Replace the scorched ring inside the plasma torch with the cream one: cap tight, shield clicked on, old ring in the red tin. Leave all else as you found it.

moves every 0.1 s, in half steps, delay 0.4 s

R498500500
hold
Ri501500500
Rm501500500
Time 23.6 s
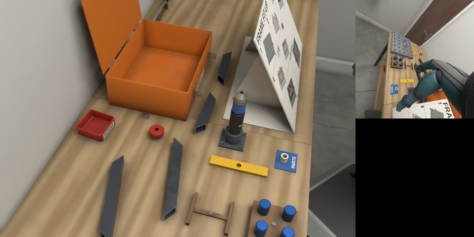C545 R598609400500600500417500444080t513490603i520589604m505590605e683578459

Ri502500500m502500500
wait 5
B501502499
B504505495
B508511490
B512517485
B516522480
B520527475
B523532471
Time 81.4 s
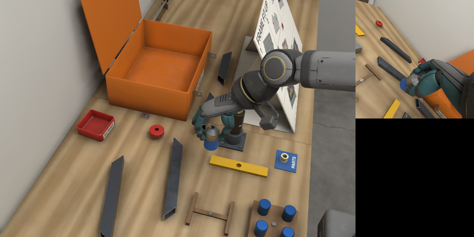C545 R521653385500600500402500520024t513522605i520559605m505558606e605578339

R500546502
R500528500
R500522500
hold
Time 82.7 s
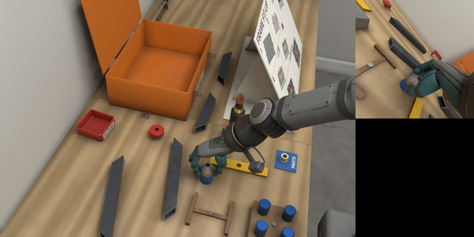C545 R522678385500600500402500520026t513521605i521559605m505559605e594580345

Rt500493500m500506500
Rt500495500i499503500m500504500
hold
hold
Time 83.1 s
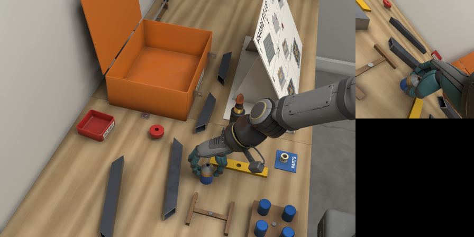C545 R522678385500600500402500520032t513518605i521563605m505562606e594580345

hold
R500498502
R500482502
R498464500t500503500i500497500m500497500
R498448500t500505499i500499500m500498499
R498440500t501511499i500496500m500495499
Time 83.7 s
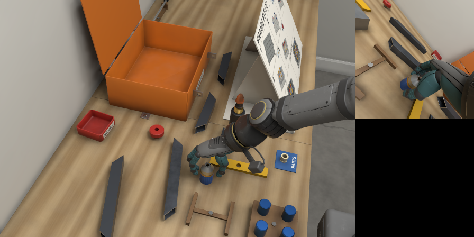C545 R522678385500600500402500520040t513513605i520566605m505566606e594580345

R500426500t500502500i500499500m500499500
R500410502t500498500i500499500
R502396504
R504390508
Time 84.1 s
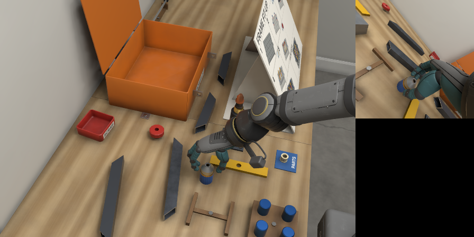C545 R522671385500600500402500520035t513516604i520564605m505564605e598579342

R513394522
R521404541
R536428565
R547454584
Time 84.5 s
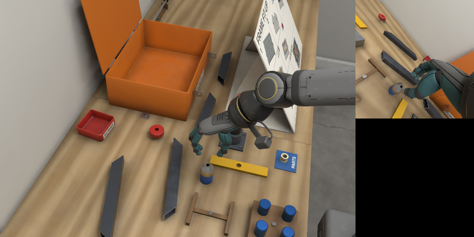C545 R522654385500600500402500520034t513516604i520563605m505563605e607578339

R553478594
R553492598
R551500592
R545506581
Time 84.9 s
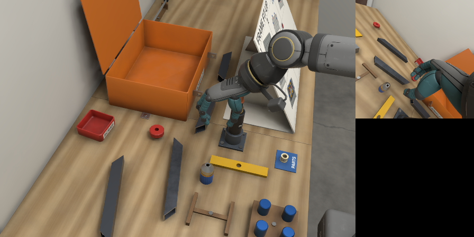C545 R527638393500600500402500520034t513516604i520563605m505563605e609578339

R532514555
R517522531
R506518514
hold
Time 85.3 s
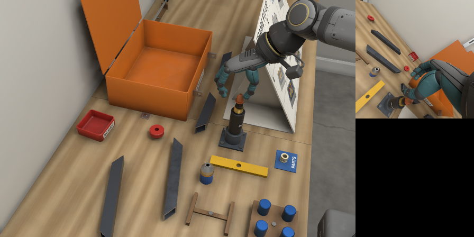C545 R537636410500600499402500520034t513516604i520563605m505563605e603579343

hold
hold
hold
hold
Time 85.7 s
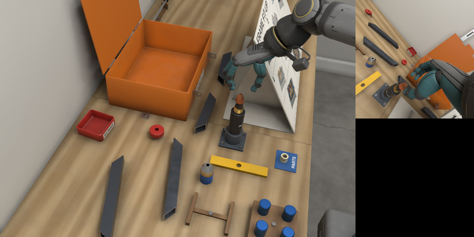C545 R540639416500600500402500520034t513516604i520563605m505563605e601579345

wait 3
R498500500
hold
hold
R498514500t500502500i500498500m500498500
R496526500t500504500
R496530500t500502500m500498500
R498526502t500501500
R500524502t500505499i500497500m500497499
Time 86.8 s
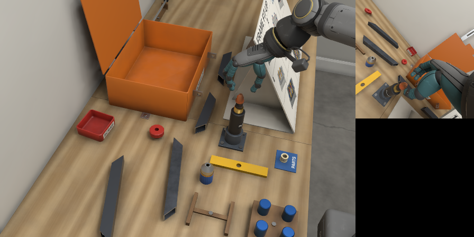C545 R540640416500600500402500520034t513516604i520563605m505562605e601579345

R500522500t500501500i501500500m500499500
R500514500t500504499i500498499m500497499
Rt500499500i500499500m500499500
Rt500502500i500498500
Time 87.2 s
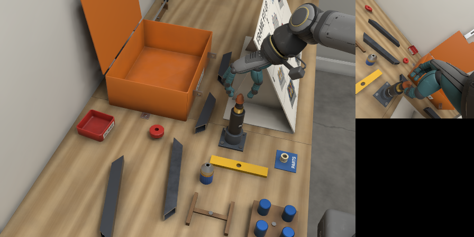C545 R539645416500600500402500520029t513519604i520561605m505560605e600579346

Rt500499501i500500501m500499501
Rt500503500i500496500m500496500
Rt500503500i500496500
Rt500504500i500495500m500495500
Rt500503500i500495500m500495500
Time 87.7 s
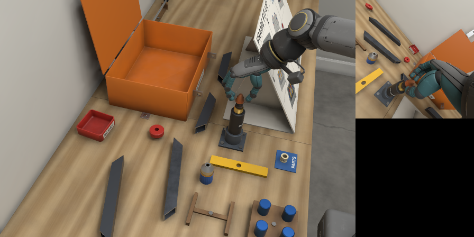C545 R540647416500600500402500520024t513521604i520558605m505558605e600579347

Rt500503500i500495500
Rt500503500i500495500m500495500
Rt500503500i500495500m500495500
Rt500499500i500495500m500497500
